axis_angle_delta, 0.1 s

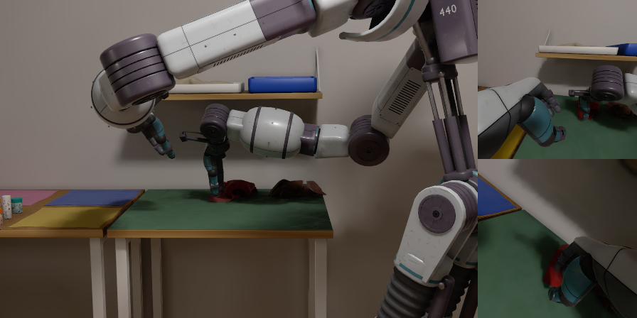R 767 -78 806, -1 -6 -100, 70 -72 4, 40, tips 21 28 153, 30 88 155, 6 88 155. L 713 159 957, -7 -61 -79, -89 39 -22, 34, tips 21 -31 153, 30 -85 154, 6 -85 154. Base. Camera -784 1398 1202, 69 -71 -14, -72 -70 -1

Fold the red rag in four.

right position: 1.7 -1.6 -0.3; rotation: 0.51 0.49 -0.70 1.5; thumb: 0.0 0.0 0.0; index: 0.0 0.0 0.0; middle: 0.0 0.0 0.0
left position: 0.0 0.0 0.0; gripper: 3.4; thumb: 0.0 0.0 0.0; index: 0.0 0.0 0.0; middle: 0.0 0.1 0.0
base: 0.0 0.0 0.0
